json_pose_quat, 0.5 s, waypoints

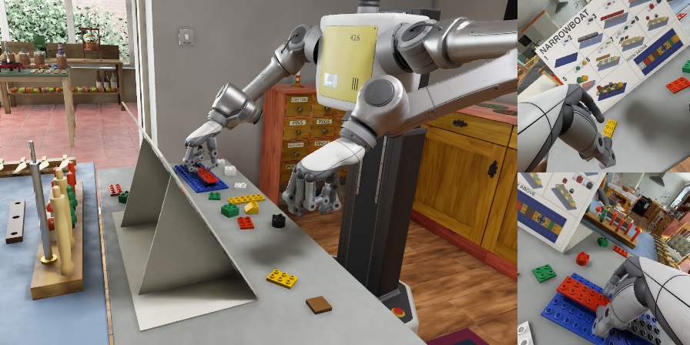R 541 -121 33, -1 14 -99, 100 -8 -2, 10, tips 17 33 121, 18 70 124, 7 48 70, -11 46 62. L 549 381 113, 0 0 -100, -98 20 0, 16, tips 16 -28 122, 17 -73 124, 7 -47 80, -11 -44 71. Base. Camera 985 863 414, -52 -79 -33, -85 53 5
{"right": {"position": [0.541, -0.121, 0.033], "rotation": [0.054, -0.734, -0.676, -0.045], "gripper": 0.010, "thumb": [0.017, 0.033, 0.121], "index": [0.018, 0.070, 0.124], "middle": [0.007, 0.048, 0.070], "ring": [-0.011, 0.046, 0.062]}, "left": {"position": [0.549, 0.381, 0.113], "rotation": [0.001, 0.634, -0.774, -0.001], "gripper": 0.016, "thumb": [0.016, -0.028, 0.122], "index": [0.017, -0.073, 0.124], "middle": [0.007, -0.047, 0.080], "ring": [-0.011, -0.044, 0.071]}, "base": [0.000, 0.000, 0.000]}

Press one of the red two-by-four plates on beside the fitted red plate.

{"right": {"position": [0.541, -0.121, 0.043], "gripper": 0.013, "thumb": [0.017, 0.031, 0.120], "index": [0.018, 0.073, 0.124], "middle": [0.007, 0.048, 0.071], "ring": [-0.011, 0.046, 0.063]}, "left": {"position": [0.549, 0.381, 0.114], "gripper": 0.015, "thumb": [0.015, -0.028, 0.123], "middle": [0.007, -0.047, 0.079]}}
